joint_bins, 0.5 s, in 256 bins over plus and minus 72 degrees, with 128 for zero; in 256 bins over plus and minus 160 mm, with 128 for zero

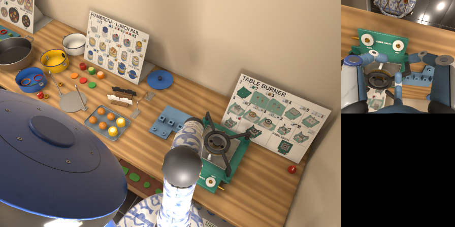R joints -10 5 9 131 -1 44 -52, 361 101 1017, 0 0 -100, 31 95 0, 48, tips 0 -31 132, 28 16 133, -28 17 133. Torso joints 585. Base. Camera -126 -104 2079, 49 31 -81, 53 -85 1

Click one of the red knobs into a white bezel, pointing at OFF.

128 128 128 128 128 128 128 241 128 90 140 160 146 140 96 146 140 128 128 128 128
